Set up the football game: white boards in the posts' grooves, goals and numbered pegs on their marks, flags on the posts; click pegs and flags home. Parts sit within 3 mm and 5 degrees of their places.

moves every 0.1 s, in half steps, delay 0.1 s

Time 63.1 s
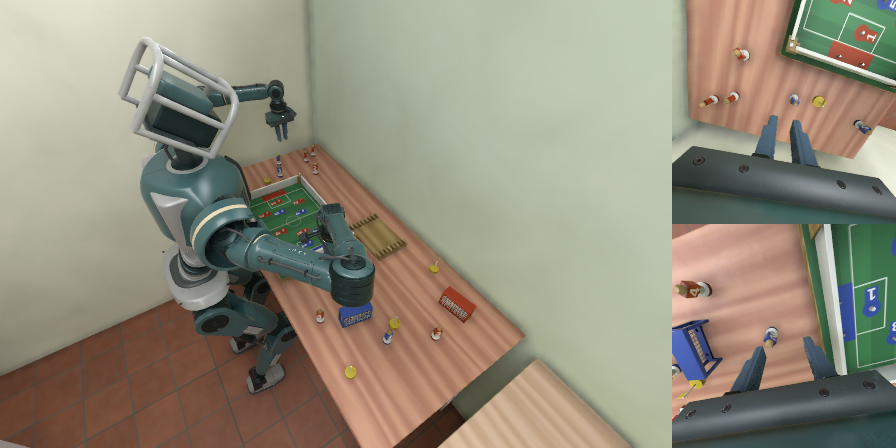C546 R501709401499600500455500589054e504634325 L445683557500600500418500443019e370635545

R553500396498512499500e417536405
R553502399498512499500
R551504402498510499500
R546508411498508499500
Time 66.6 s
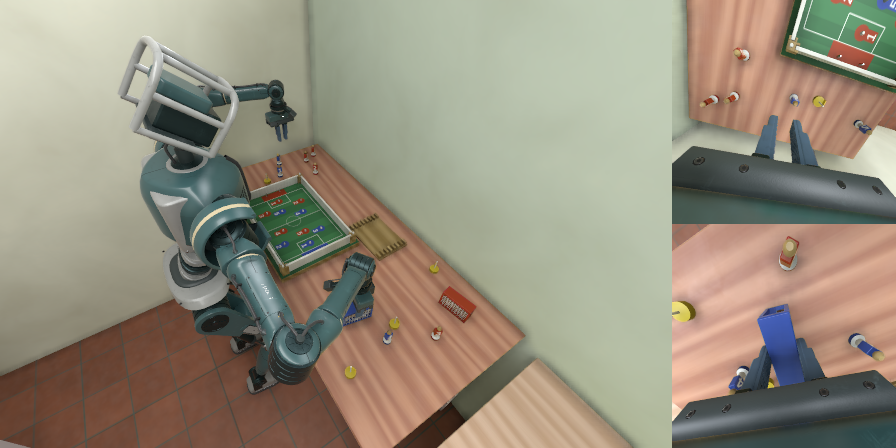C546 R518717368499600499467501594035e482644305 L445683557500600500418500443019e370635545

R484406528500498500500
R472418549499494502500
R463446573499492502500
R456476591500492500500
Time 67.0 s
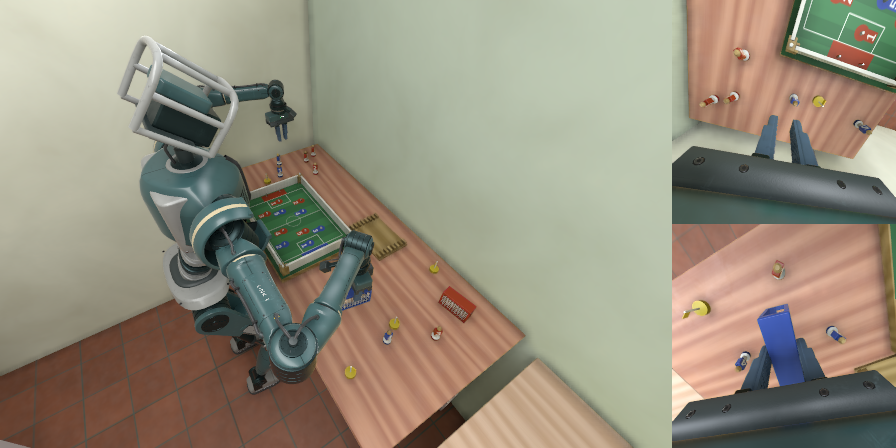C546 R514698375499600499465501594035e486641308 L445683557500600500418500443019e370635545

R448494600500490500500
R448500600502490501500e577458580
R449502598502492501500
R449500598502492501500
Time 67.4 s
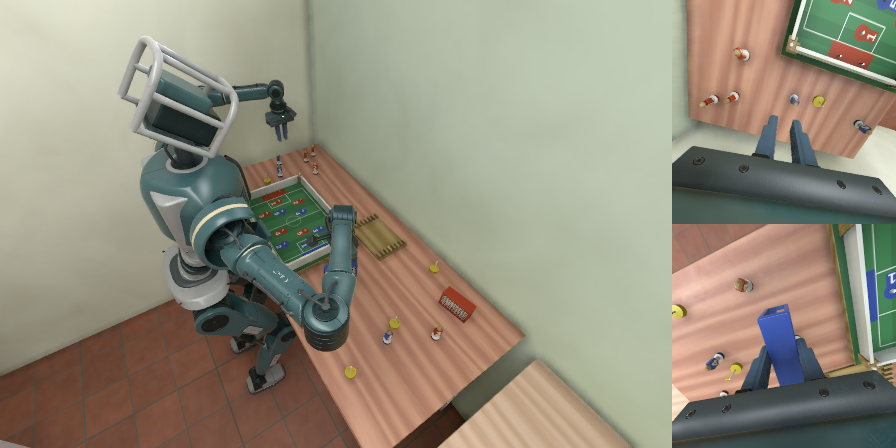C546 R505697393499600498459501591035e499635319 L445683557500600500418500443019e370635545

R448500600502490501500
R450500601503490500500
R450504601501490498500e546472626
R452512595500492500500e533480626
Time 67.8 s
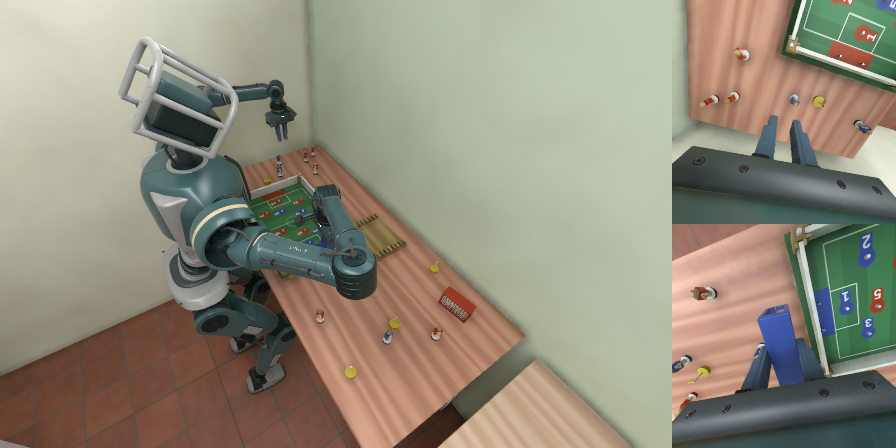C546 R494697414499600499453501588035e512628343 L445683557500600500418500443019e370635545

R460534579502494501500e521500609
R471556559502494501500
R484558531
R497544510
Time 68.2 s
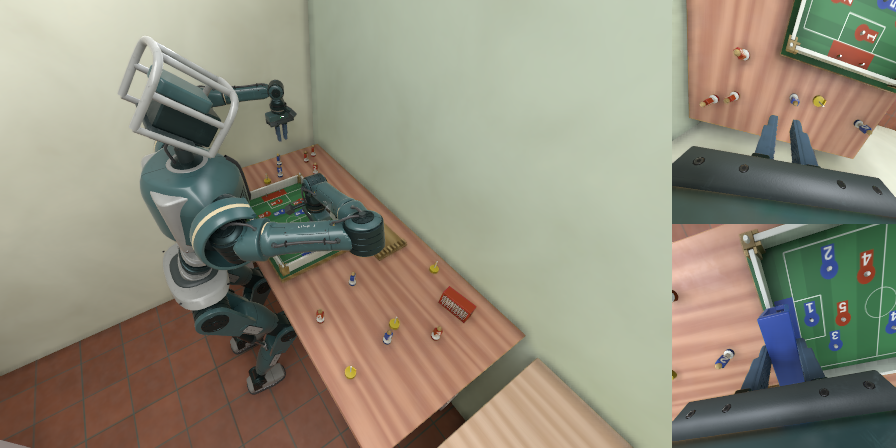C546 R486703430499600499449501586035e518628366 L445683557500600500418500443019e370635545

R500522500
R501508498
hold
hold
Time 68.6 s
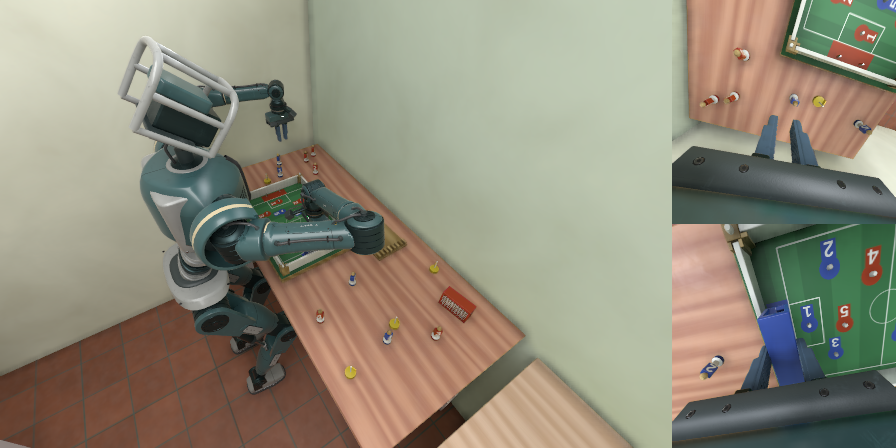C546 R485709432499600499448501586035e518631369 L445683557500600500418500443019e370635545

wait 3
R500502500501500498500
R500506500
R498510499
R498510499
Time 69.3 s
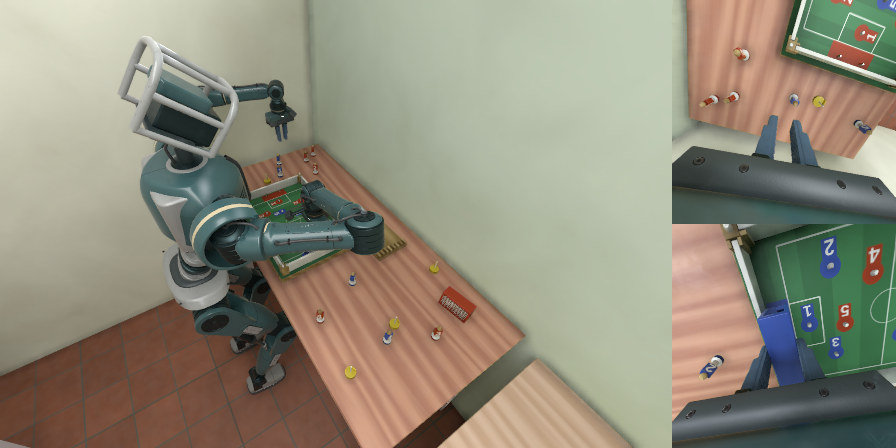C546 R485710432500600500448500586035e518631368 L445683557500600500418500443019e370635545

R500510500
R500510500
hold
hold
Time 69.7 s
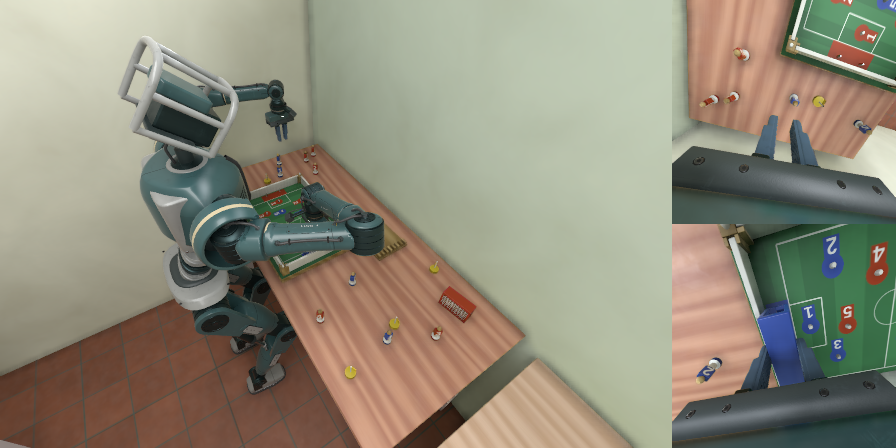C546 R485712431500600500448500586035e518633369 L445683557500600500418500443019e370635545

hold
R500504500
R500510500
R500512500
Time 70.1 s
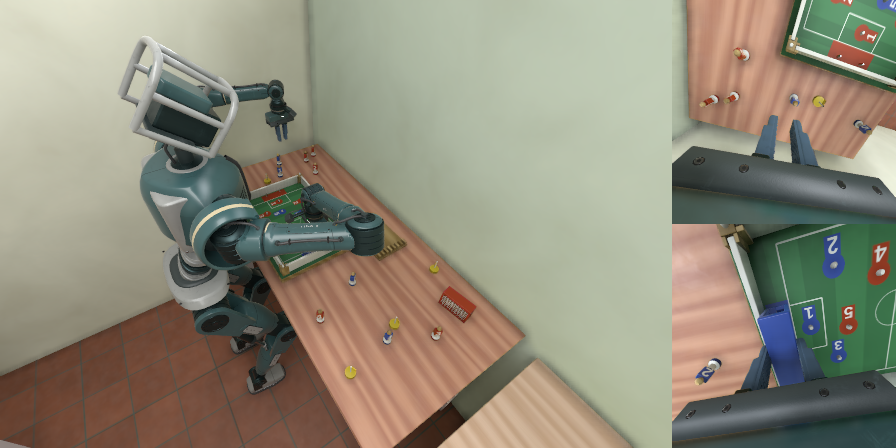C546 R485713431500600500448500586035e519633369 L445683557500600500418500443019e370635545

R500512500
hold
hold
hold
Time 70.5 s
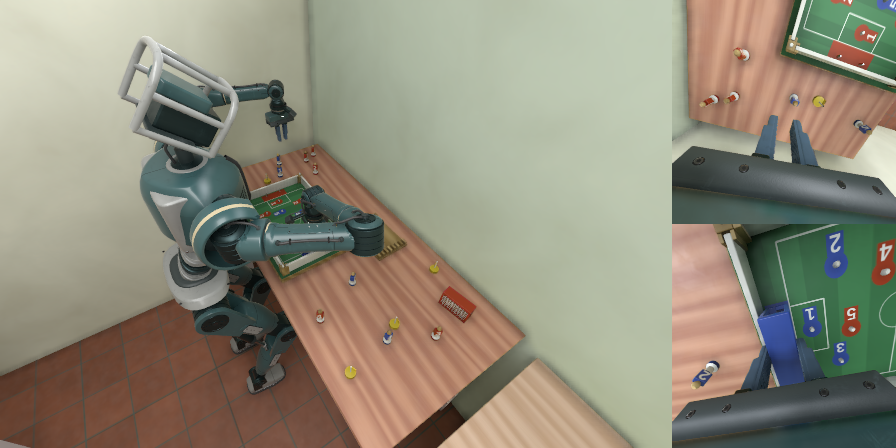C546 R485715431500600499448501586035e519634369 L445683557500600500418500443019e370635545

R500502500500500500511
hold
hold
hold
hold
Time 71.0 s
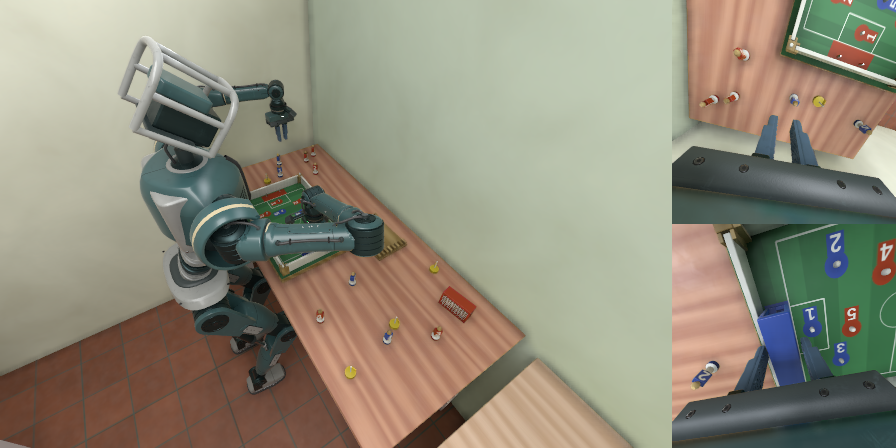C546 R485715431500600499448501586046e519634370 L445683557500600500418500443019e370635545

hold
R500484500
R503466497
R514448480
R529444459500500500485
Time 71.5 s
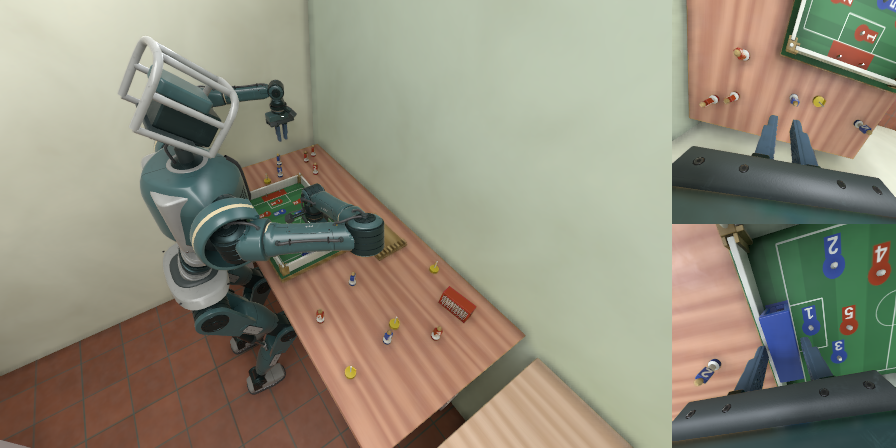C546 R485712431500600499448501586046e518633368 L445683557500600500418500443019e370635545

R546460432500498500500e482480399
R559484414e472498383
R565498406e463514373
R565502406499498502500e454520384
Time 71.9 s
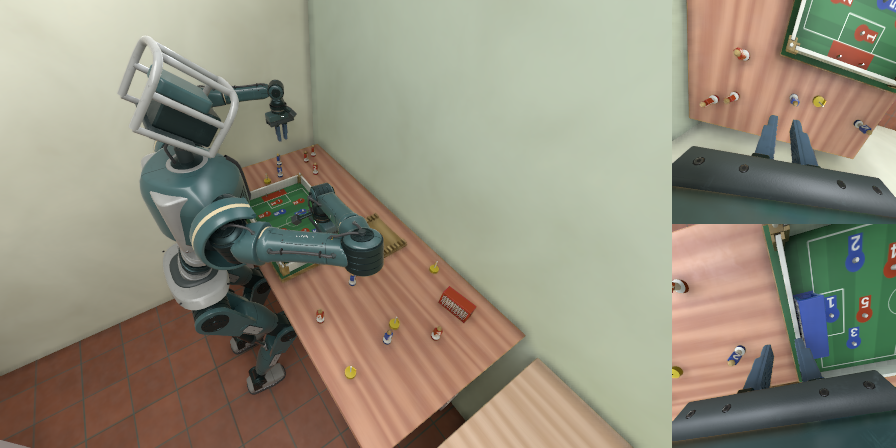C546 R494704419500600500448500585031e515629349 L445683557500600500418500443019e370635545

R565500406e446522390
R567500404498498499500e440524398
R565500406
R565500406498498499500
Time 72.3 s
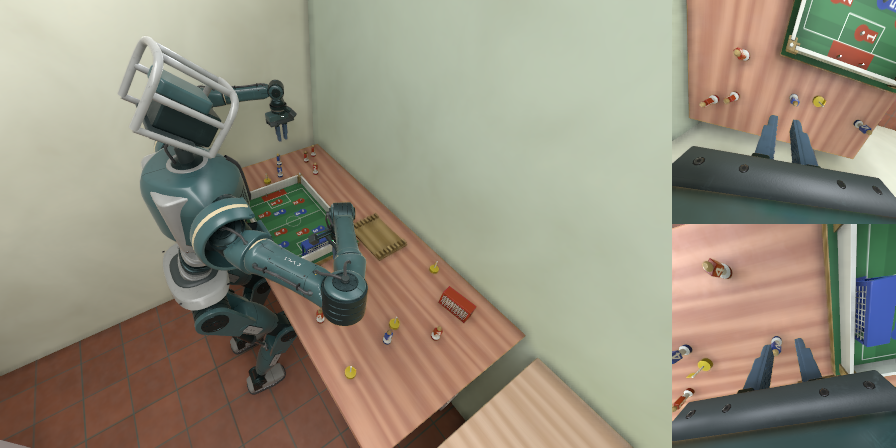C546 R507704399499600500447500585031e504634325 L445683557500600500418500443019e370635545

R565500406
R567500404500498500500
R567502404
R565502406498498499500
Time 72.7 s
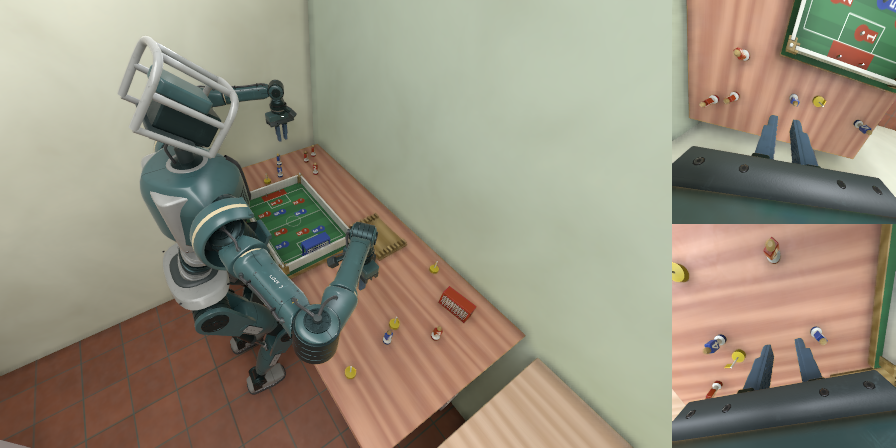C546 R521704379499600500446500584031e491640311 L445683557500600500418500443019e370635545

R565506406498498499500
R564514410
R559528416498498499500
R550538430
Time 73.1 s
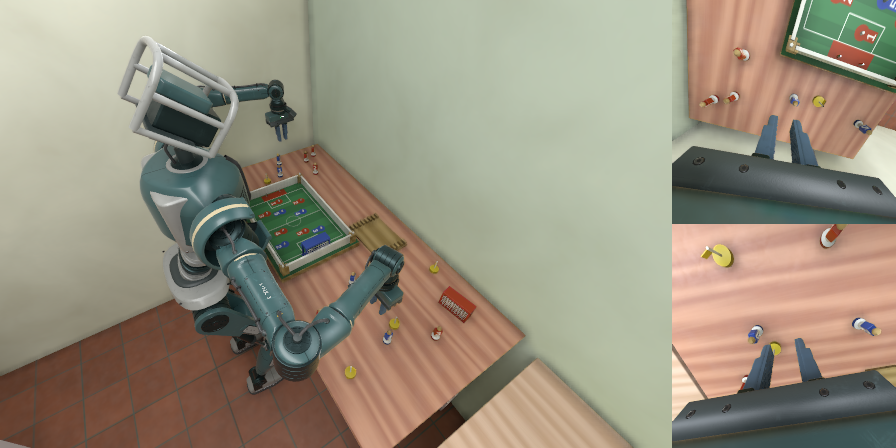C546 R534705359499600500445500583031e483643306 L445683557500600500418500443019e370635545

R531542456
R514538480
R503522497
R500508500500500500500
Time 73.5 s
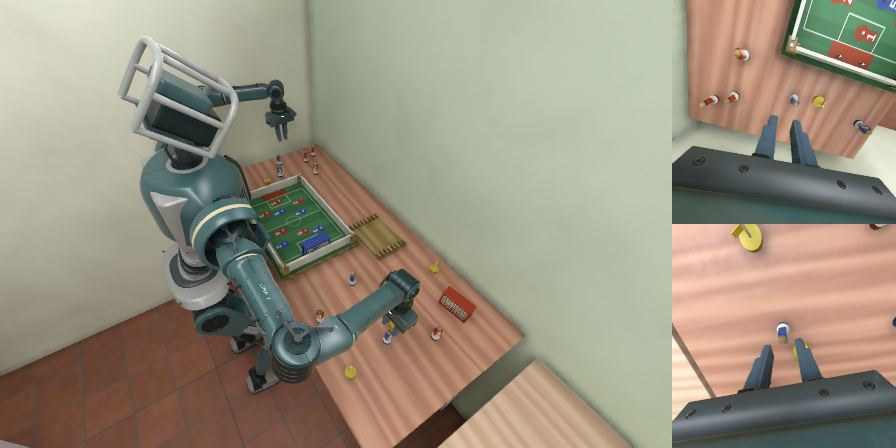C546 R541713349499600499444501583031e483643306 L445683557500600500418500443019e370635545

hold
hold
hold
R499502502500504500500
R499508502500508500500
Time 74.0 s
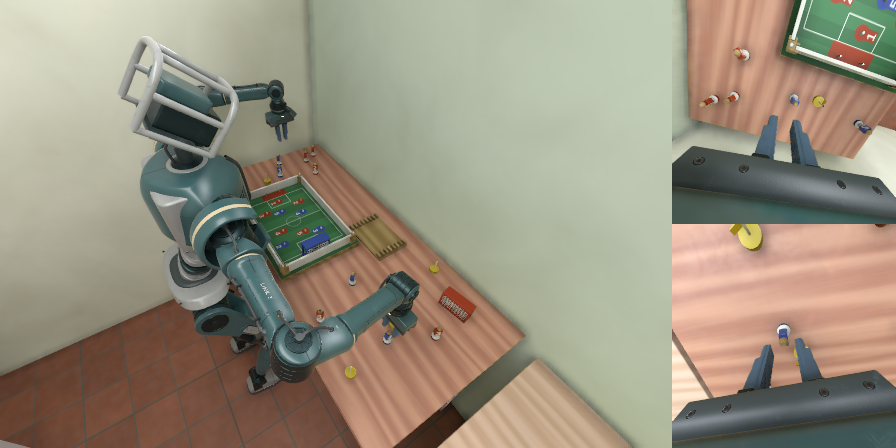C546 R541714349499600499445501583031e483643306 L445683557500600500418500443019e370635545

R500518500500514500500
R500528500501520498500
R500540500
R500546500500506500500
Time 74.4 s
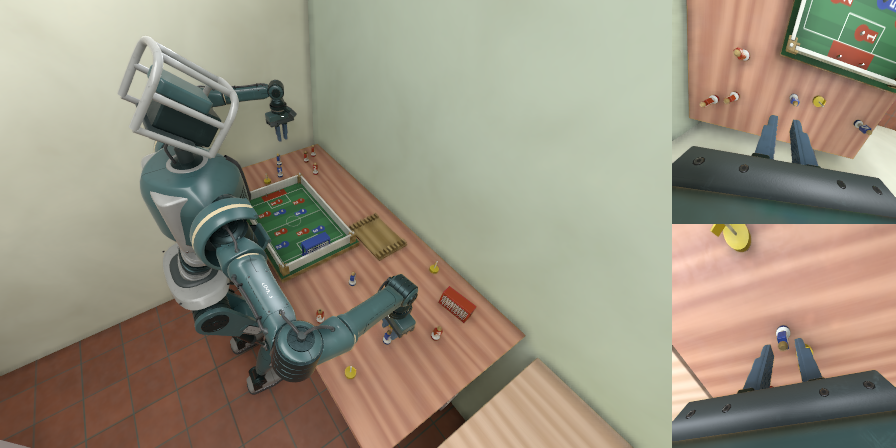C546 R541719349500600499454500589031e483643306 L445683557500600500418500443019e370635545

R500540500
R500532500
R500518500
R500506500
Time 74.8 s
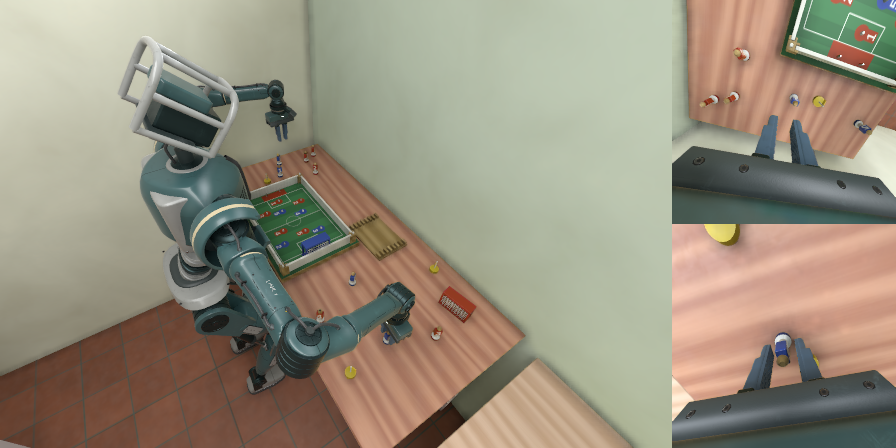C546 R541727349500600499455501589031e486643308 L445683557500600500418500443019e370635545

hold
R500500500500500500469
hold
hold
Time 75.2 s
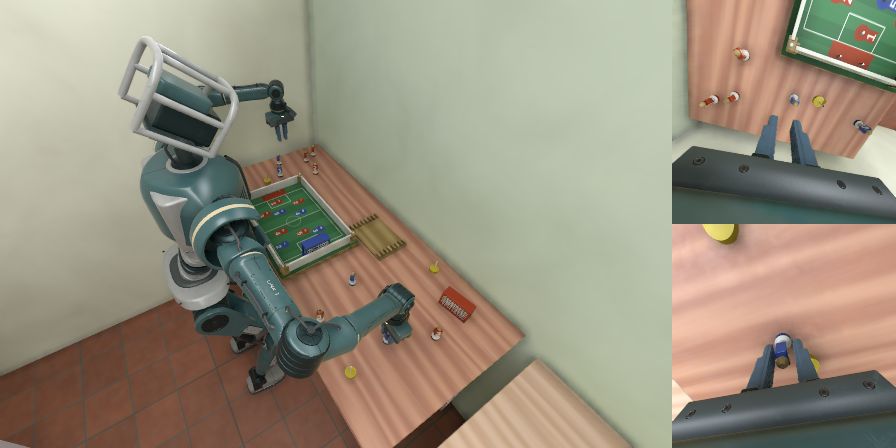C546 R541727349500600499455501589021e486643308 L445683557500600500418500443019e370635545

hold
hold
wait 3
R499484502
R497464503
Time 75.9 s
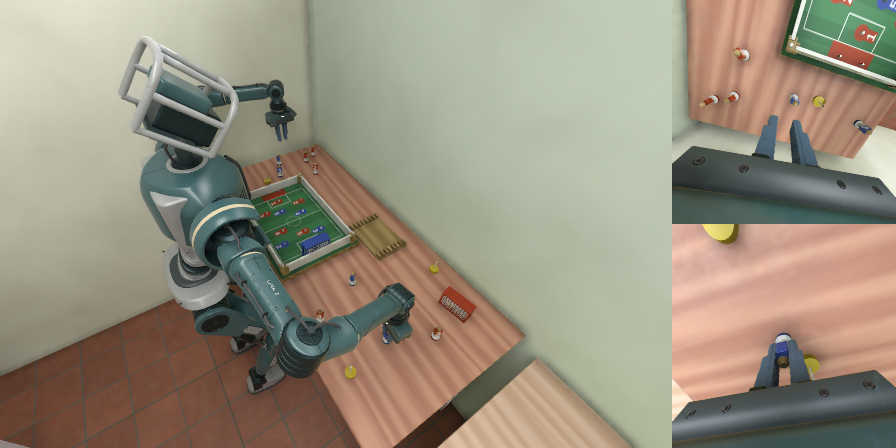C546 R541727349500600499455501589014e486643308 L445683557500600500418500443019e370635545

R495436509500496500500
R489416519500492500500
R478410539500486500500
R468420557499482502500
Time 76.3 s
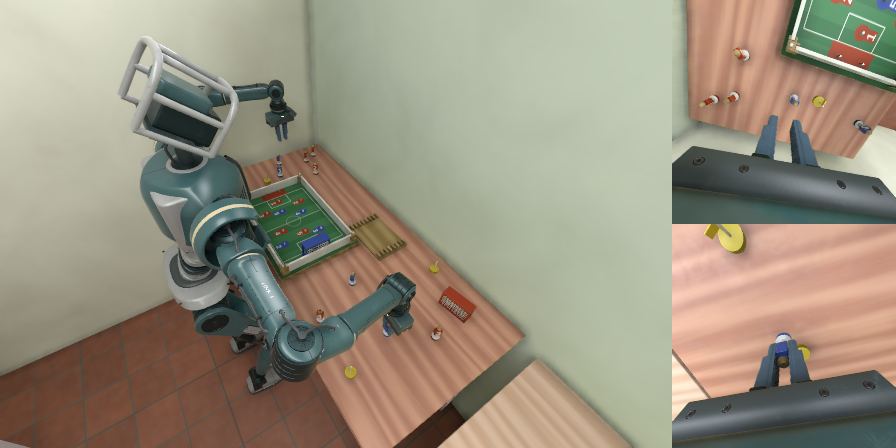C546 R540715351500600500452501588014e483643306 L445683557500600500418500443019e370635545

R460438576499474502500
R453456588499470502500
R449476596500468500500
R448488597502466501500
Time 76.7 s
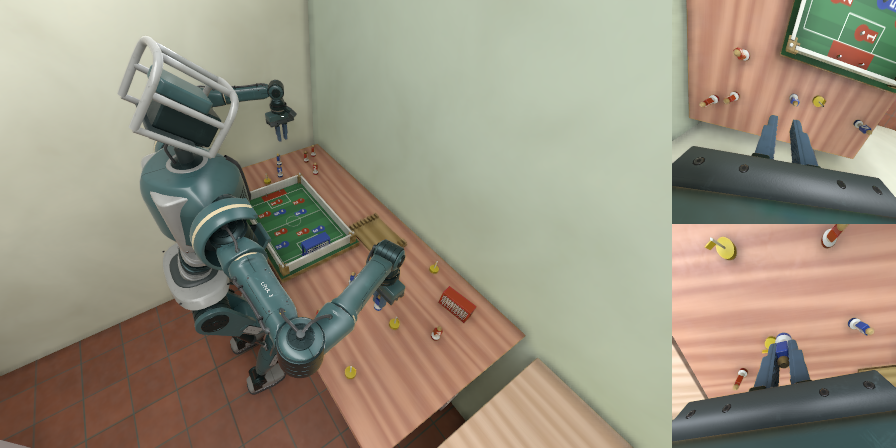C546 R532701366500600499438501578014e486641308 L445683557500600500418500443019e370635545

R445498600502466501500e551478545 Le501500498
R447500599502466501500e555472553
R448500600500466500500
R447500599502466501500
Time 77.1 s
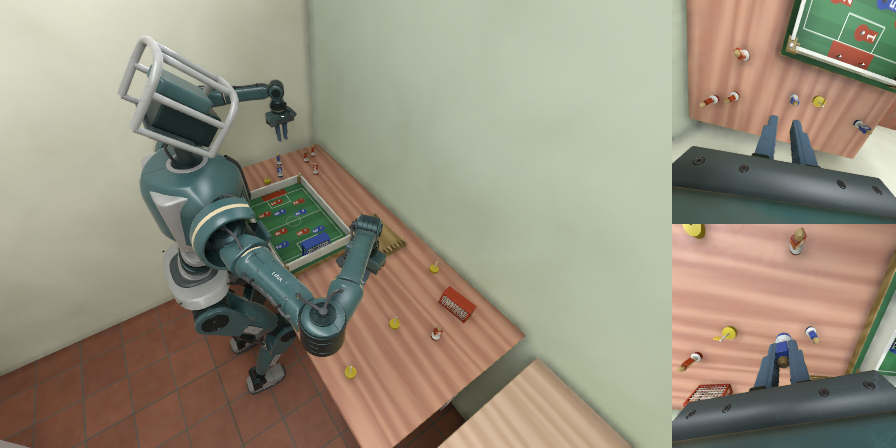C546 R521700387500600499421501561014e497637317 L445683557500600500418500443019e370635545

R447500599502466501500
R445500600502466501500e555476593
R448500600500466500500e551472602
R449500598500466500500
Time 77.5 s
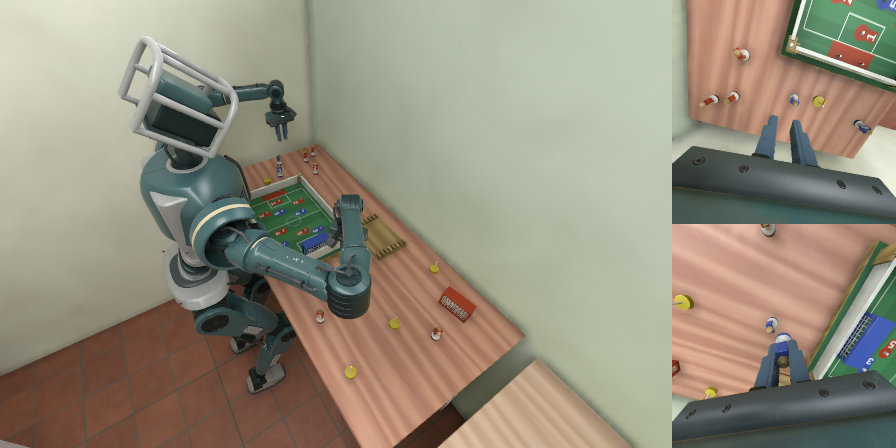C546 R510700408500600499408500539014e509632334 L445683557500600500418500443019e370635545

R448500600502466501500
R447500599502466501500
R445500600502466501500
R447500599503466500500
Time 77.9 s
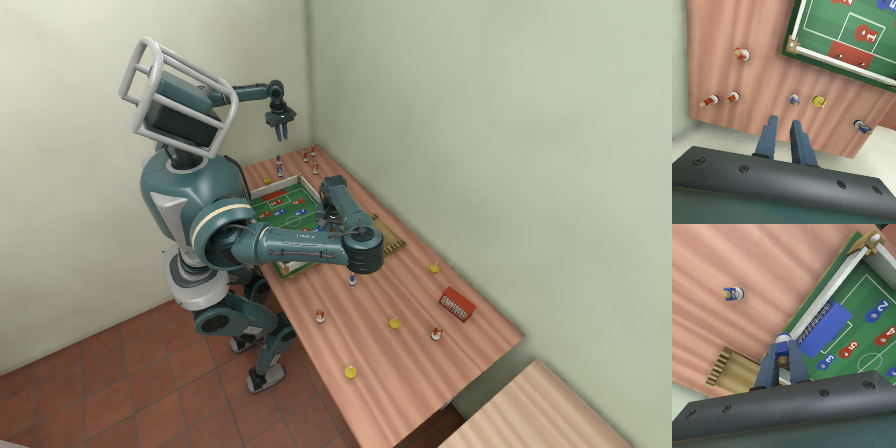C546 R499700428500600499401500516014e517629358 L445683557500600500418500443019e370635545

R448500600503466500500e498494618
R449498598500466500500
R449498598500466500500
R447502599502466501500
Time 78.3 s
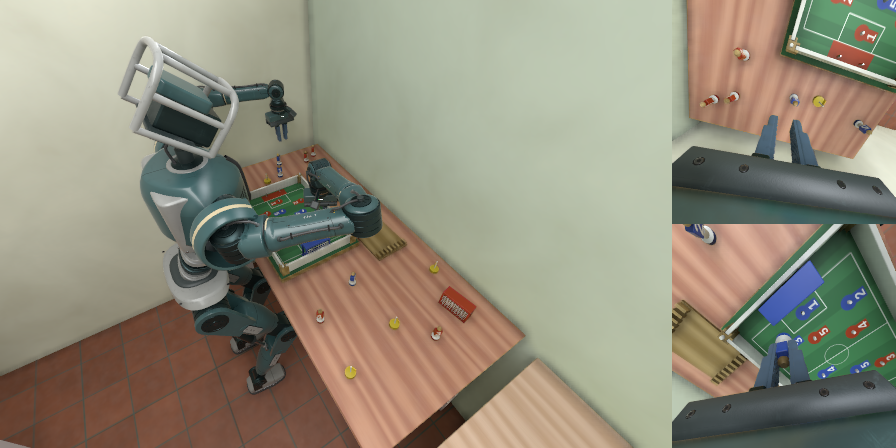C546 R489700449500600499400500491014e517628382 L445683557500600500418500443019e370635545

R447506599502466501500
R449510596501468498500
R452520592501468498500
R454534587502470501500
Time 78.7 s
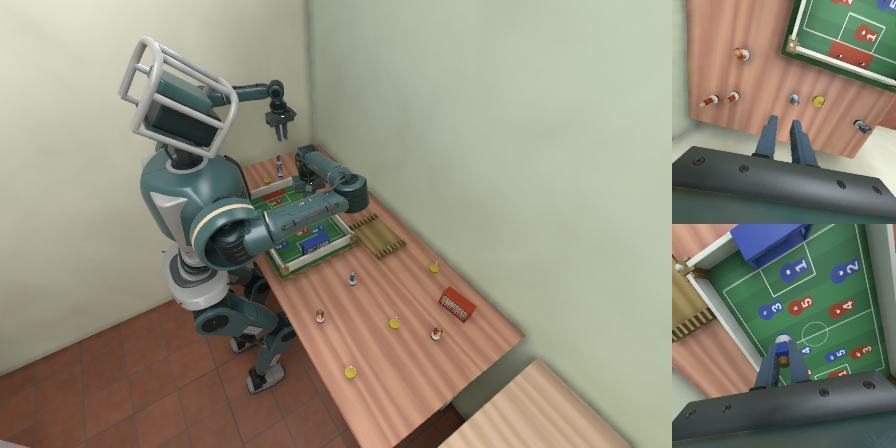C546 R477701470500600499406499467014e511631405 L445683557500600500418500443019e370635545

R465554570502476501500
R476570550501484498500
R488562527501492498500
R496546507
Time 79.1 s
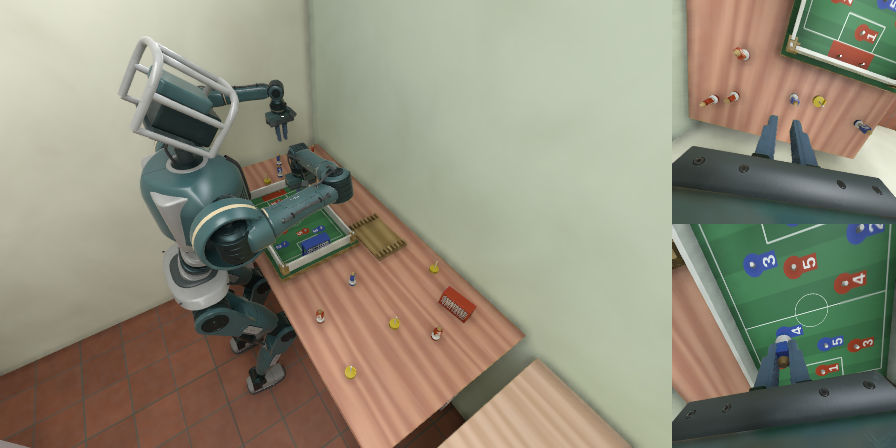C546 R470711485500600499413499451014e502639420 L445683557500600500418500443019e370635545

R502522501
hold
R501502498
hold
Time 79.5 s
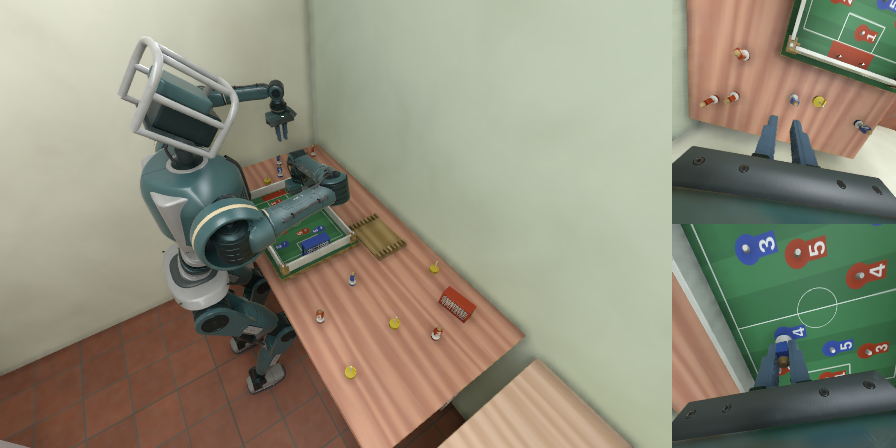C546 R469717486500600499414500450014e501642421 L445683557500600500418500443019e370635545

hold
hold
hold
R500504500502500501500
R502508501
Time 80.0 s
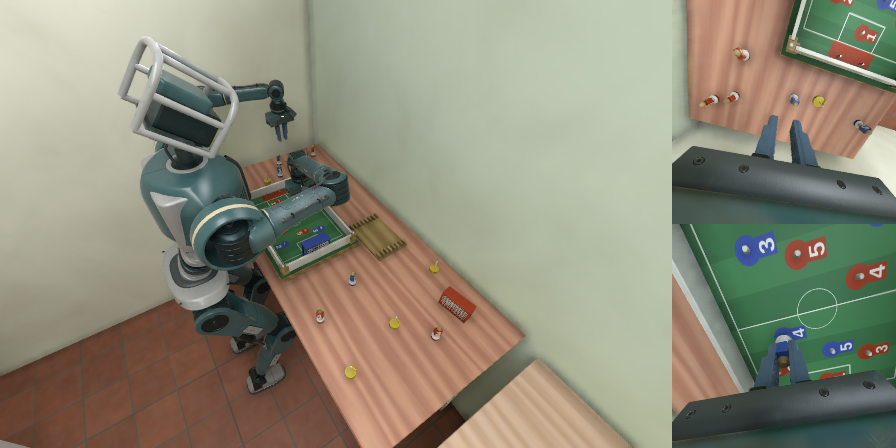C546 R469717486500600499414500450014e501642421 L445683557500600500418500443019e370635545

R502512501
R502514501
R500518500
R500522500
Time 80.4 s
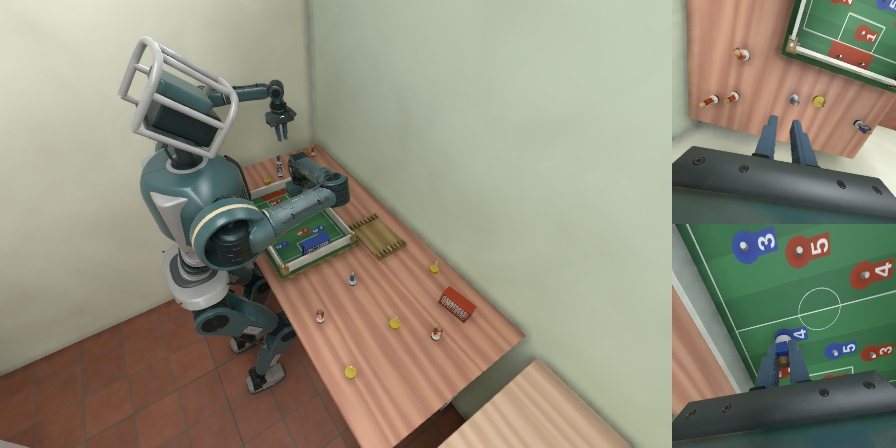C546 R469720486500600500414500450014e501643421 L445683557500600500418500443019e370635545

R500530500
R500534500
R501530498
R501532498
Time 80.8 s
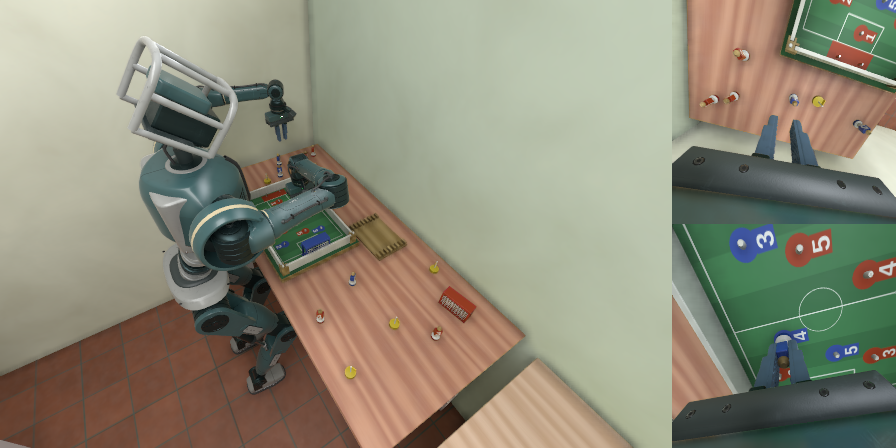C546 R469721486500600500414500450014e501645421 L445683556501600500418501443019e370635545

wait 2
R501522498
R501514498
R501504498
R501498498
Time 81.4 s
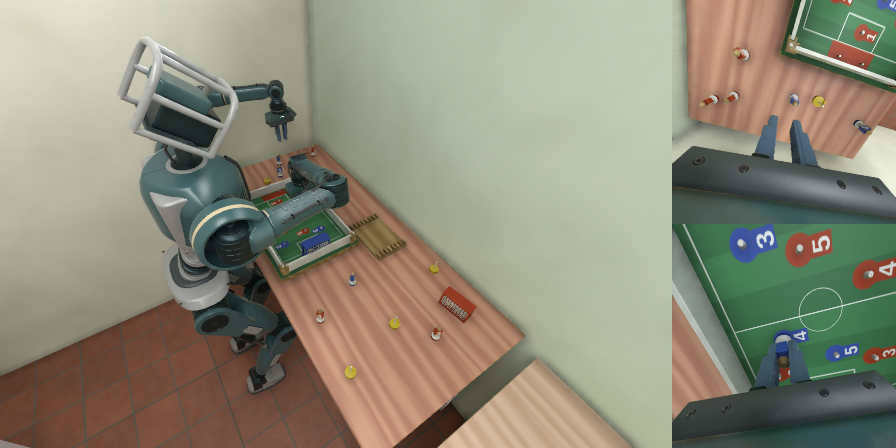C546 R469721486500600500414500450014e501644421 L445684557500600500418500443019e370635545

R500496500
hold
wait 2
R501496498500500500511
hold
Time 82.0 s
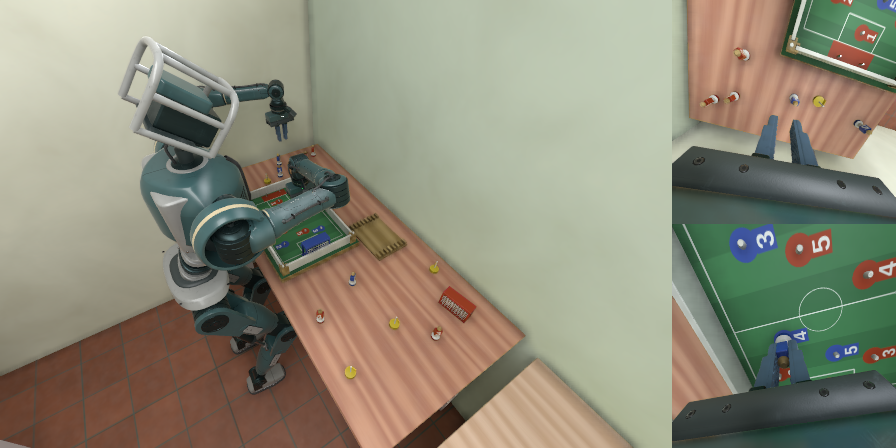C546 R469721486500600500414500450014e501644421 L445683557500600500418500443019e370635545

hold
hold
hold
hold
R499486502
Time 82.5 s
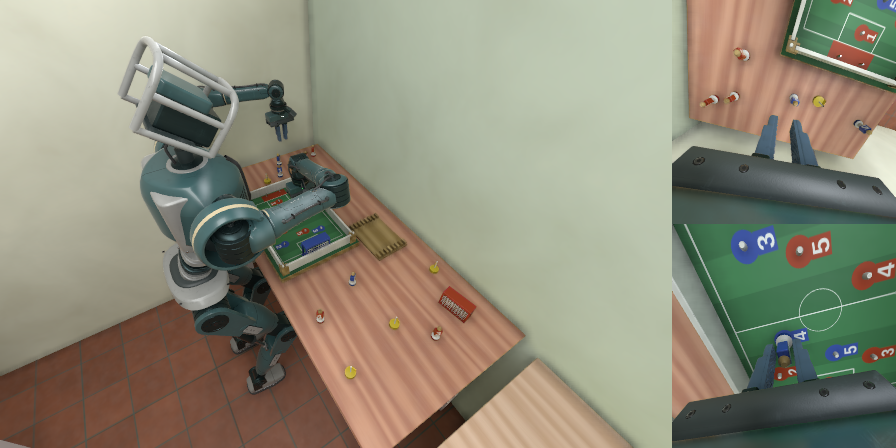C546 R469720486500600500414500450025e501644421 L445683557500600500418500443019e370635545

R500466500e503476500
R511442493500498500500e509460489
R527430483498494499525
R557450466497488497500
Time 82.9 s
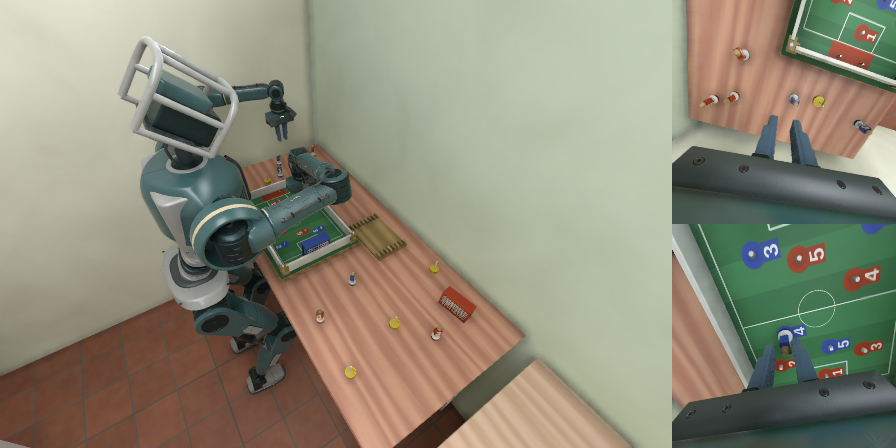C546 R471712485500600500414500449025e502640420 L445684557500600500418500443019e370635545

R585478451496482499500
R597498443494478498500
R598500441495478496500
R598500441495478496500
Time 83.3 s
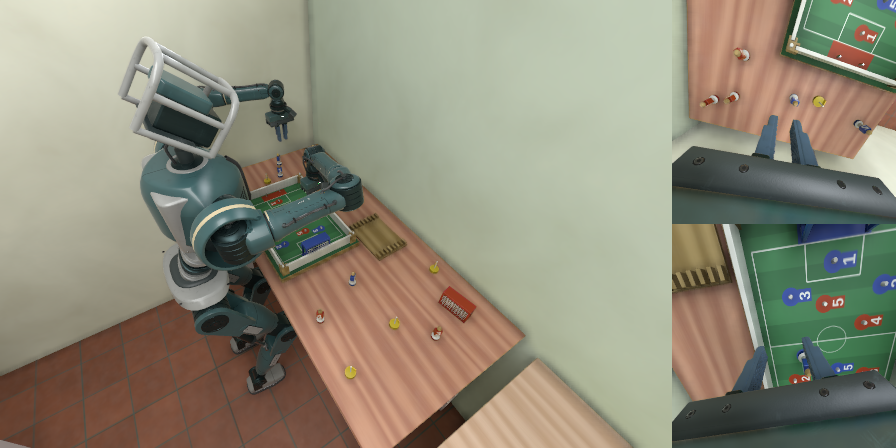C546 R488707475502600497422500438050e509635409 L445683557500600500418500443019e370635545

R597500443495478496500
R599502444495478496500
R599500444495480496500
R600500443497480495500
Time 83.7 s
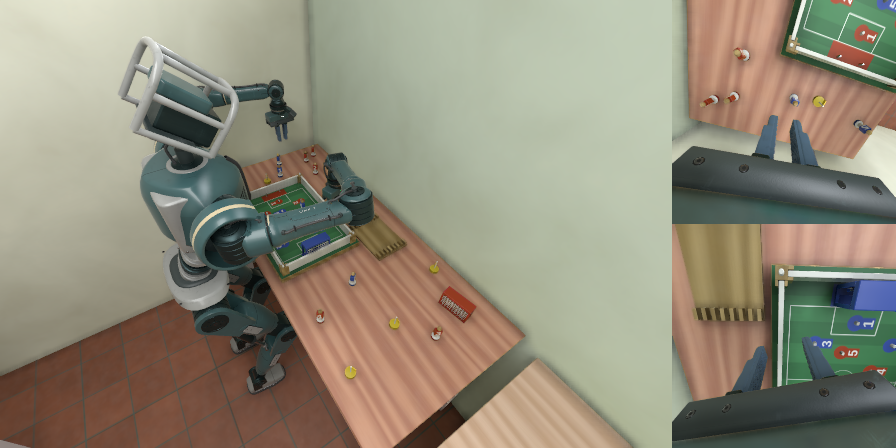C546 R511707461505600494434499425050e516635392 L445683557500600500418500443019e370635545

R597500446497478495500
R599500444497478495500e510496451
R599500444497478495500e507494454
R600500443497478495500
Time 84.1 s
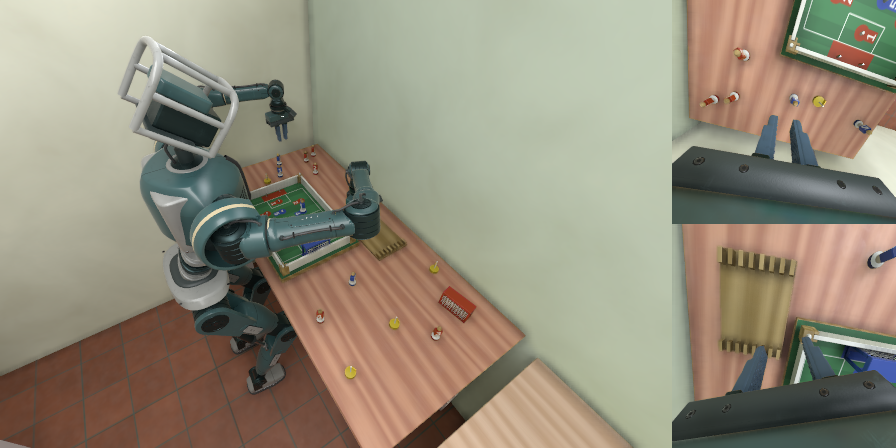C546 R529707451509599493444499417050e518634383 L445683557500600500418500443019e370635545

R597500443497478495500
R599500444497478495500
R599500444497478495500
R597500446498480493500
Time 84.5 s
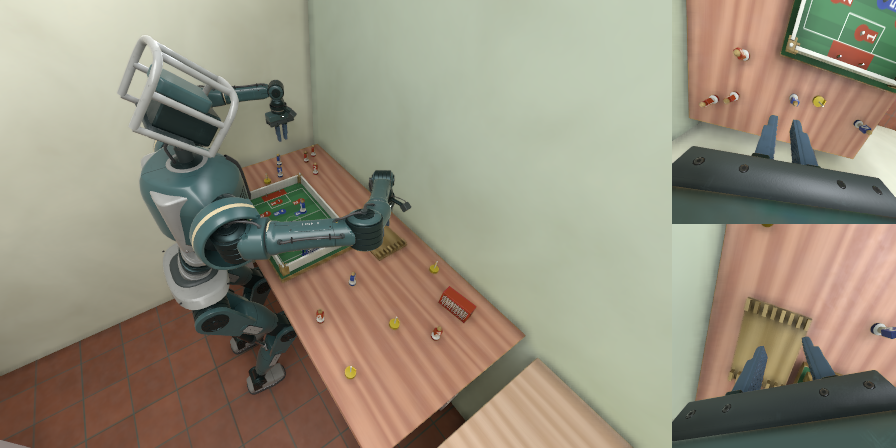C546 R549707439513599493458499409050e519635374 L445683557500600500418500443019e370635545

R597500446498480493500
R599500444498478493500
R597502446498478493500
R596506447498478493500
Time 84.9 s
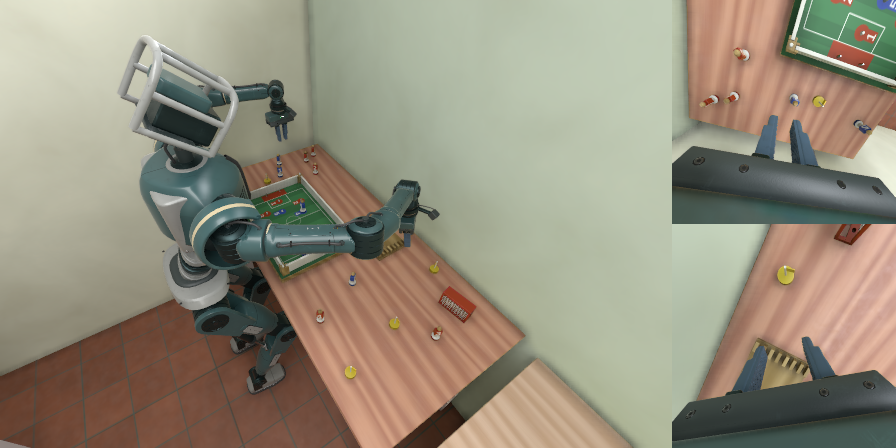C546 R570707427518598494473499404050e519637370 L445683557500600500418500443019e370635545

R592514449499478494500
R587528452499480494500
R572538461499484494500
R545542477
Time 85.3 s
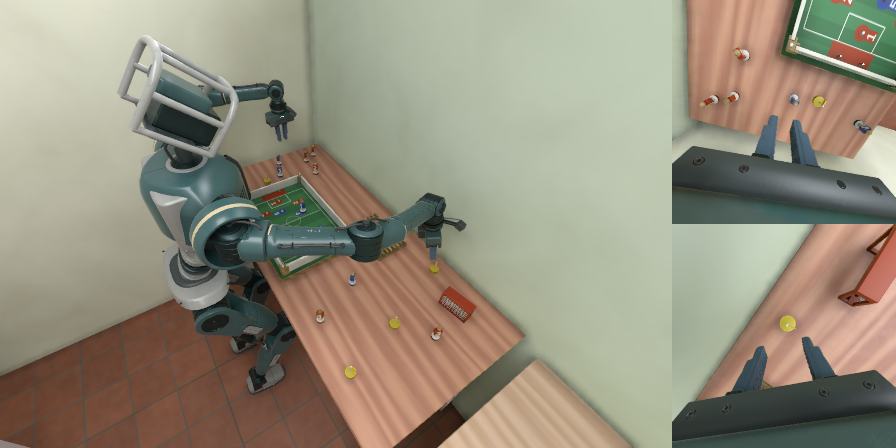C546 R588711416522597496487499401050e519641371 L445683557500600500418500443019e370635545

R519536493500496497500
R504522501
hold
hold
